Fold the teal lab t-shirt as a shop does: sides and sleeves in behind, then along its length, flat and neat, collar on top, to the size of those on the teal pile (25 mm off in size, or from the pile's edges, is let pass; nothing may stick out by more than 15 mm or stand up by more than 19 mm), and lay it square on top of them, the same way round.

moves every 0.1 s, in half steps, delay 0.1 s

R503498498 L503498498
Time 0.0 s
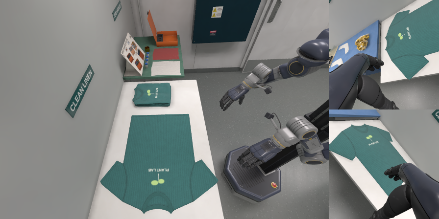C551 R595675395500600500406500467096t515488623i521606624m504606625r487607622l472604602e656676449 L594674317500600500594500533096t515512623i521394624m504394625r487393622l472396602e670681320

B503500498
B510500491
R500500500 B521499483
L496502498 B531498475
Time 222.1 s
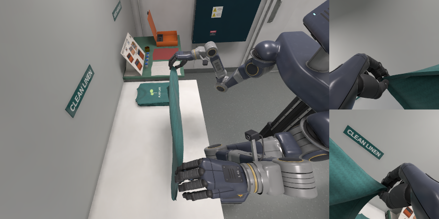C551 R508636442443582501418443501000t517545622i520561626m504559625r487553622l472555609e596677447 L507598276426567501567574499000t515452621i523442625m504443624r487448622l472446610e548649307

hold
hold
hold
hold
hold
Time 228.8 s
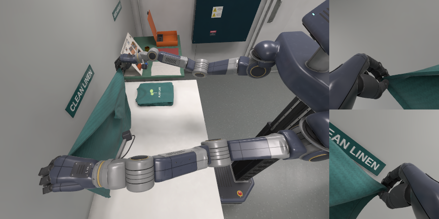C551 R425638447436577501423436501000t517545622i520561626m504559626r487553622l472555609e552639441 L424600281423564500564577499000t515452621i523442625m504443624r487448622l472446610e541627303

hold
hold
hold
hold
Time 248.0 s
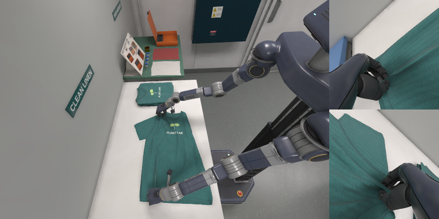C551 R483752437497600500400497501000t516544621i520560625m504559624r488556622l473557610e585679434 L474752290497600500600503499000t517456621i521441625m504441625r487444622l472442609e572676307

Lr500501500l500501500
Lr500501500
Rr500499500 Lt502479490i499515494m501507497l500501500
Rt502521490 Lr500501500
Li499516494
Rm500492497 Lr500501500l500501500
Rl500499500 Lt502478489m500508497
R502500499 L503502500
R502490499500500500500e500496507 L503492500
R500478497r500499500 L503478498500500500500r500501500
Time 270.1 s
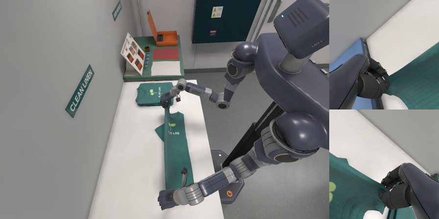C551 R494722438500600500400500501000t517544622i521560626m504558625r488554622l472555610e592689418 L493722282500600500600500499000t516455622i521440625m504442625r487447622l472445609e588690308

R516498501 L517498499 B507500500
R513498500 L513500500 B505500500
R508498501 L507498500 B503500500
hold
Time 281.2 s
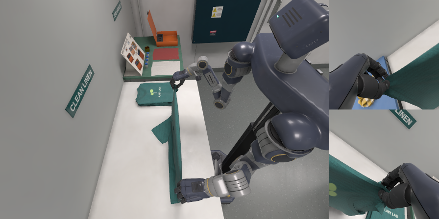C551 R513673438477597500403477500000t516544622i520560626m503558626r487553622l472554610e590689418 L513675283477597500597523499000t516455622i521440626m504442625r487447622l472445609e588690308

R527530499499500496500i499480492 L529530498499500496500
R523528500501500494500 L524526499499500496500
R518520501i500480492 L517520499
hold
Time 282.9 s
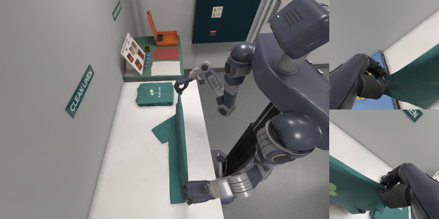C551 R519681437481598500402481500000t517545622i522560626m503558626r487552622l472553610e593689403 L519682283481598500598519499000t516455622i521440626m504442625r487447622l472445609e605688306

R476512501500500497500 L474512499
R468518501502500496500 L468518501500500497500
R466522501499502496500 L467522500499500496500
R466526501499502496500 L467526500499500496500
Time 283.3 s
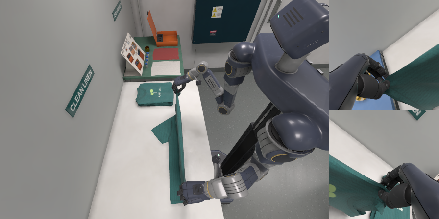C551 R515683437483599500401483500000t517545622i522560626m503558626r487552622l472553610e593690406 L514685283483599501599517499000t516455622i521440626m504442625r487447622l472445609e600689306

R467530500500500497500 L467530500499500496500
R467532500500500497500 L464532499
R463534501500500497500 L462536499499500496500
R458536501501500494500 L459538499499500496500
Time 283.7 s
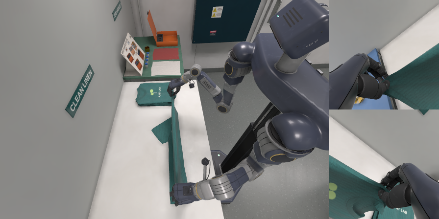C551 R507690437487599500401487501000t517544622i522560626m503558626r487552622l472553610e592690410 L506692283486599500599514499000t516455622i521440626m504442625r487447622l472445609e595690307

R457540500501500494500 L457538500499500496500
R458540501501500494500 L457540500501500494500
R457540500501500494500 L457542500501500494500
R456542501501500494500 L457542500499500496500
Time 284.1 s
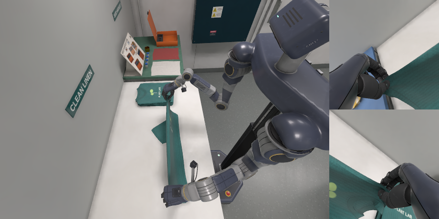C551 R496700438492600500400492501000t517544622i522560626m503558626r487552622l472553610e588689419 L495702283492600501600508499000t516455622i521440626m504442625r487447622l472445609e586690308

R456544501499500496500 L457544500498500494500
R457544500499502496500e480492540 L456544498500498493500
R457546500501502494500e474490542 L454544500500498493500
R457546503502500493500e468488537 L454544500498500494500
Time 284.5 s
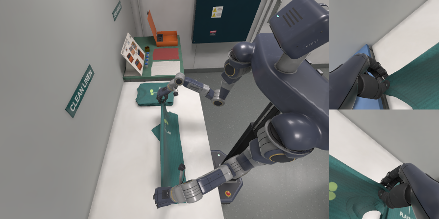C551 R487709437496600500400496501000t517544622i522560626m503558626r487552622l472553610e585688425 L487711283497600500600503499000t516455622i521440626m504442625r487447622l472445609e579689310

R457546500500500493500 L457544500498500494500
R457546500500500493500 L460544500500500493500
R459548499500500493500 L460542500500500493500
R460546497500500493500 L460540500500500493500
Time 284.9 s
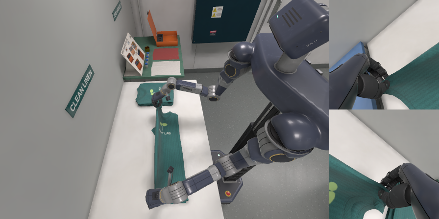C551 R476721438504600500400504501000t517544622i522560626m503558626r487552622l472553610e575684435 L475723283504600500600496499000t516455622i521440626m504442625r487447622l472445609e567687311

R462546499500500493500 L461542502500500493500
R462546499501500492500 L463542501500500493500
R463544498501500492500 L463540501500500493500
R466542498500500493500 L464540499500500493500
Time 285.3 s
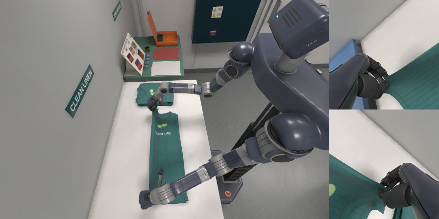C551 R468731437510600500400510500000t517544623i522560626m503558626r487552622l472553610e567681438 L468731284510600500600490499000t516455622i520440626m504442625r487447622l472445609e559684311

R467540500500502493500 L466542498500500493500
R470538500501502494500 L469540499500500493500
R472536499501500494500 L473536501500500493500
R476536498499500496500 L478532501499500496500
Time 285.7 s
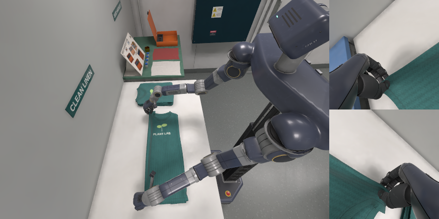C551 R459741437517599500401517501000t517544623i522560626m503558626r487552622l472553610e552674438 L459742284517599500599483499000t516455622i520440626m504442625r487447622l472445609e546677308

R479532499500500497500 L481530502500498497500
R482530496500500497500t502525487 L484528502500498497500
R485526497500500497500 L487524502499500498500
R493514498 L494512502499500498500
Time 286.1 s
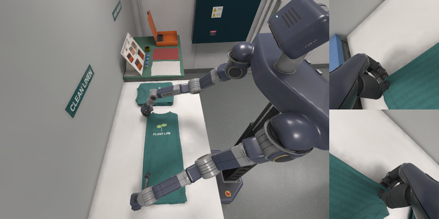C551 R455748437520598500402520501000t517544623i522560626m503558626r487552622l472553610e545670436 L455748284520598500598480499000t516455622i520440626m504442625r487447622l472445609e541674306

R499502498
L504498499
hold
hold
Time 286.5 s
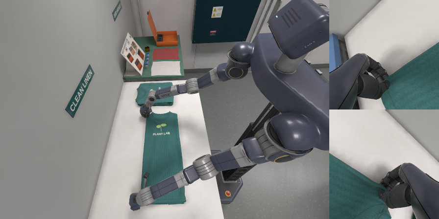C551 R453750437521598500402521501000t517544623i522560626m503558626r487552622l472553610e542668434 L454750284521598500598479499000t516455622i520440626m504442625r487447622l472445609e539672305

Rt501523489i498482493 L502498499t502479490i500517494m501508497r500499500
R503496498t500511495i498488496m501495497r500503500l500503500 Lt501491496i500510496m501504498r500496500l500497500
R502494499t498494501i499499499m501503499r500508500l500510500 L500496500t499507501i500500499m500497500r500492500l499492500
R503494500t498490501i499500499m501502499l499508500 L500494500t498512502i499499500m500497500r500492500l500494500
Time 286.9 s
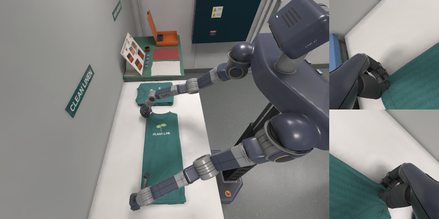C551 R453750437520598500402520501000t517544623i522560626m503558626r487553622l472554610e542668434 L454750284521598500598479500000t517455622i522441626m504442625r487446622l472445609e539672305

R502494499t498482502i500508499m501509500r500511500l500512500 L500494500500500503500t498519502i500492500m500491500r500489500l500492500
R502494499t498488501i500504500m500504500r500504500l500504500 L502494499t499512502i500495501m500496501r500495500l501495500
R500494500500500503500t499488500i500509500m500509500r500509500l501508500 L503494500t500510501i500492500m500492500r500492500l500491500
R500492500t500497500i500503500m500503500r500504500l501503500 L501494502t500503500i500497500m500497500r500497500l501494500
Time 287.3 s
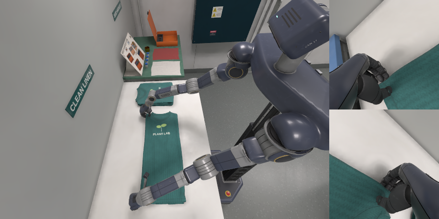C551 R453749437521598500402521501020t515529624i521564625m504564625r487564622l472566610e542668435 L453749284520598500598480500021t515471624i521435625m504435625r487435622l472436609e540672305

R500492500500500503500t501495500i500507500m500507500r500508500l500508500 L498494501501500502500t500506500i500494500m500493500r500493500l500492500
R497492500500500503500t501498500i500503500m500503500r500504500l500504500 L496494501501500504500t500502500i500498500m500498500r500498500l501497500
R494492499501500504500t500495500i500506500m500506500r500506500l500506500 L494492499499500506500t500505500i500495500m500495500r500494500l500494500
R492490499500500507500i500503500m500503500r500503500 L493488500500500507500t500503500i500497500m500498500r500497500l500497500
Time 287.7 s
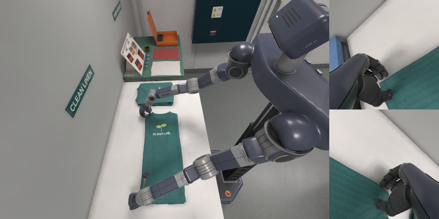C551 R452748437518598500402518501032t515524624i521570625m504570625r487571622l472573610e542668435 L452748284518598500598482500032t515477624i521430626m504429626r487429622l472427609e540672305

R492486499500500507500t500495500i500505500m500505500r500505500l500505499 L490484500500500507500t500505500i500495500m500495500r500495500l500495500
R492480499500500507500t500496500 L492482499499500506500t500503500i500497500m500497500l500498500
R494472499t500495500i500505500m500505500r500505500l500505500 L493472500501500504500t500505500i500495500m500495500r500495500l500495500
R500464500500500503500 L498464501501500504500t500503500i500497500m500497500r500497500l500497500
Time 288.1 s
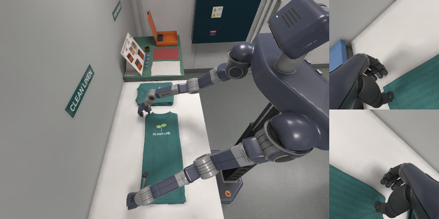C551 R449745437513599500401513501042t515519624i521575625m504575625r487576622l472577609e543669435 L449745284514599500599486500041t515481624i521426626m504425625r487425622l472423609e540672306

R508458497500500503500t500496500i500503500m500503500r500503500l500504500e518506517 L506458501t500505500i500496500m500496500r500496500l500496500e508504517
R518454497501500504500t500496500i500503500m500503500r500503500l500503500e527512519 L514454502501500504500t500503500e513508520
R523448497499500506500 L518448504499500506500t500504500i500497500m500497500r500497500l500497500
R528446494499500506500t500497500i500503500m500503500r500503500l500503500 L522444506499500506500i500497500m500497500r500497500l500497500
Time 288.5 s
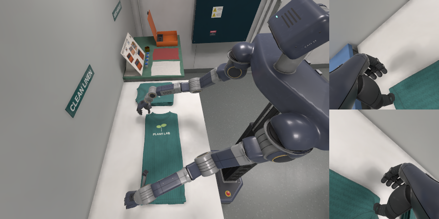C551 R450737437511599500401511501050t515514624i521579625m504579625r487580622l472582609e548671439 L450737285510599500599490500049t515485624i521421626m504421626r487420622l472419609e543674310

R531444491499500506500 L528444507501500504500t500503500i500497500l500497500
R536444491501500504500t500497500i500503500m500503500r500503500l500502500 L533446507501500504500t500503500i500497500m500497500r500497500l500497500
R542446489500500503500 L538446511501500504500
R546448488500500503500t501497500i500503500m500503500r500503500l500502500 L542446513501500504500t500503500i500497500m500497500r501497500l500497500
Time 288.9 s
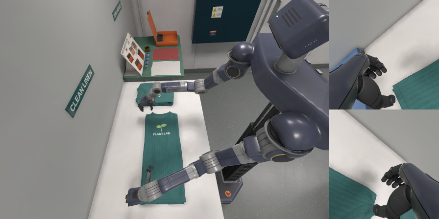C551 R456725435506600500400506501056t514511624i521582625m504582625r487583622l472585609e557676440 L455724286506600500600494500056t515489624i521418626m504418625r487417622l472415609e550679313

R552448486501500504500 L548448514
R555450483501500504500t500498500i500503500m500503500r500503500l501501500 L553450517501500502500t501503500i500497500m500497500r500497500
R557454482500500503500t500498500l501501500 L557454519501502504500l501499500
R558458481498498501500t500497500i500503500m500503500r500503500l501500500e537516489 L559460518t500503500i500497500m500497500r500497500l501498500
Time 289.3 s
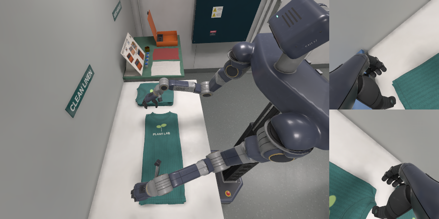C551 R469712432502600500400502501063t515508624i521586625m504586625r487586622l472588609e570682436 L467711290502600500600498499062t515492624i521415626m504414625r488414622l472412609e562684314

R558462481498498501500l500501500 L559466518501500502500t500502500
R555468480t500497500i500503500m500503500r500503500l500504499 L557470519t500503500i500497500m500497500r500497500l500498499
R553474480500500500500 L555474519
R545480483m500501500 L548480516500500500500
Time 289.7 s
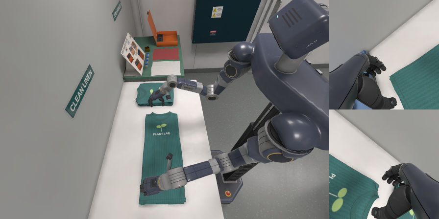C551 R479705428500600500400500501068t515506624i521588625m504588625r487589622l473589609e576685433 L478705294500600500600500499067t515494625i521412626m504412625r488411622l473411609e570687314

R527488489500500500500 L529490508
R510496497
hold
hold
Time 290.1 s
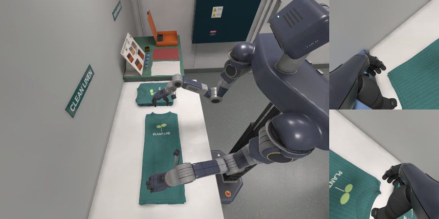C551 R486702426500600500400500501070t515504624i521589625m504589625r487590622l473592608e580687429 L485702296500600500600500499070t515495625i521411626m504411625r487410622l473412609e575688313

hold
hold
B500501498
B498505492
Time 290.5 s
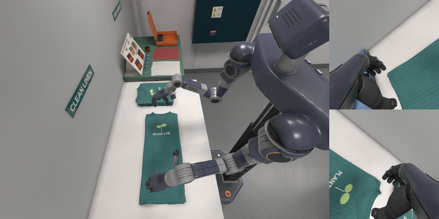C551 R485702426500600500400500501070t515504624i521589625m504589625r487590622l473592608e580687429 L484702296500600500600500499070t515495625i521411626m504411625r487410622l473412609e575688313

B496510483
B494515473
L505498496501500502500 B492520465
B490524457
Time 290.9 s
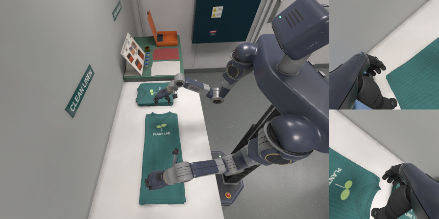C551 R492702429500600500400500507070t515504624i521589625m504589625r487590622l473592608e588687425 L482702300500600500600500493070t515495625i521411626m504411625r487410622l473412609e574688309

B489528449
B488533442
L500500497 B487536436
B486539431
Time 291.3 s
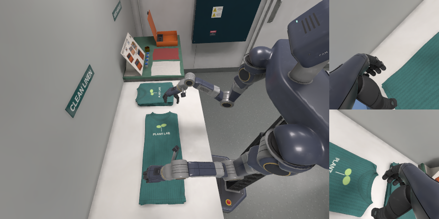C551 R507702433500600499402500521070t515504624i521589625m504589625r487590622l473592608e600687417 L480702306500600500598500479070t515495625i521411626m504411625r487410622l473412609e572688303

B486542427
B485544424
B484544422
B484545420
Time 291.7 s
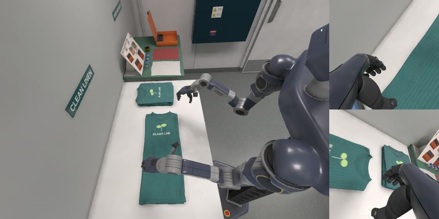C551 R532702435500600500409500542070t515504624i521589625m504589625r487590622l473592608e619687398 L477702317500600500591500458070t515495625i521411626m504411625r487410622l473412609e566688294

B484546420
B485545421
B485544423
B485542426
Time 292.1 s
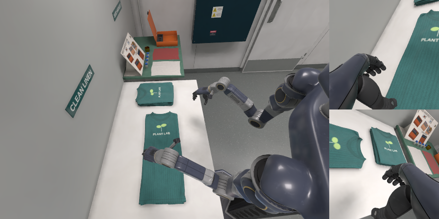C551 R559702431500600500422500563070t515504624i521589625m504589625r487590622l473592608e635687374 L477702330500600500578500437070t515495625i521411626m504411625r487410622l473412609e558688286

B486540430
B487537435
B488533440
B489529447
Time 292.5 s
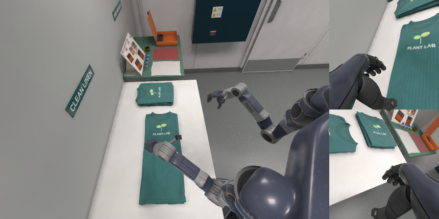C551 R581702421500600500438500578070t515504624i521589625m504589625r487590622l473592608e643687350 L480702341500600500562500422070t515495625i521411626m504411625r487410622l473412609e549688281

B490526455
B491521463
B494516471
B496511480
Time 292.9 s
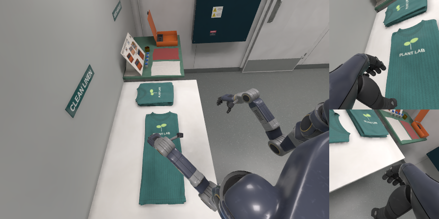C551 R595702413500600500450500587070t515504624i521589625m504589625r487590622l473592608e646687333 L483702348500600500550500414070t515495625i521411626m504411625r487410622l473412609e543688278

B497506489
hold
hold
hold
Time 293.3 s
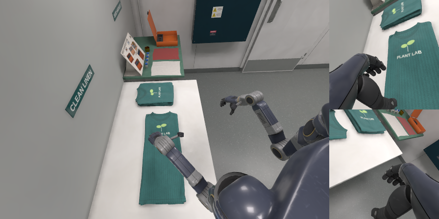C551 R598702410500600500453500588070t515504624i521589625m504589625r487590622l473592608e646687329 L484702350500600500547500412070t515495625i521411626m504411625r487410622l473412609e541688278

hold
hold
R482498486 L494506499502504499500l499496499
R463498475501502502500t500499500m500501500 L490512503502508499500t500501500i500499500m500499500r500499500
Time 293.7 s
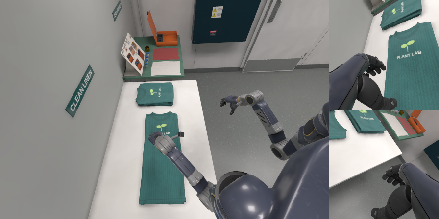C551 R598702410500600500454500589070t515504624i521589625m504589625r487590622l473592608e646687328 L484702350500600500547500411070t515495625i521411626m504411625r487410622l473412609e541688278

R454500470500504503500 L488514504502508499500l499496499
R450502468500504503500i500501500r500501500l500501500 L486516505502508499500t500501500i500499500
R446502466501504502500 L486518505500510497500t500501500
R444502462500504503500t500499500i500501500m500501500 L486518505500512497500t500501500i500499500m500499500r500499500l500499500
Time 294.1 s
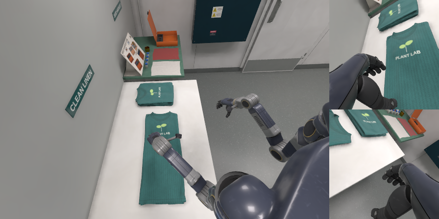C551 R589703405498600500455499590071t515504624i521590625m504590625r487590622l473592608e644688327 L481706351501600501541501409071t515496625i521410626m504410625r487409622l472408608e540688279

R442502464500504503500 L485520504502512499500
R439504463500504503500t500499500i500501500m500501500r500501500 L486520505503512498500t500501500i500499500m500499500l500499499
R438506462500506503500 L486522505502512496500
R437508460500506503500t500499500i500501500m500501500r500502500l499502499 L485524507500512497500t500501500i500499500m500499500r500499500l500499500
